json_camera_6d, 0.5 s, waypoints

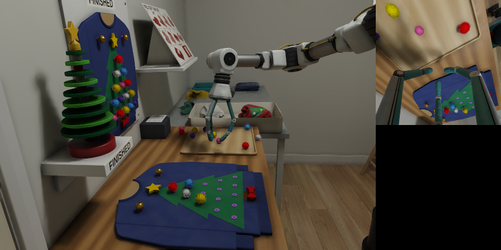R 102 48 1021, -11 99 12, 35 15 -92, 36, tips 0 -25 200, 21 12 199, -21 12 199. Base. Camera 1281, -6 -94 -32
{"arm": {"position": [0.102, 0.048, 1.021], "rotation": [0.929, 0.058, 0.364, 0.352, 0.155, -0.923], "gripper": 0.036, "thumb": [0.000, -0.025, 0.200], "index": [0.021, 0.012, 0.199], "middle": [-0.021, 0.012, 0.199]}, "base": [0.000, 0.000, 0.000]}

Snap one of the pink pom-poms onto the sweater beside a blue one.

{"arm": {"position": [0.127, 0.030, 1.135], "rotation": [0.927, 0.051, 0.372, 0.360, 0.160, -0.919], "gripper": 0.036, "thumb": [0.000, -0.025, 0.199], "index": [0.021, 0.012, 0.199], "middle": [-0.021, 0.012, 0.200]}, "base": [0.000, 0.000, 0.000]}
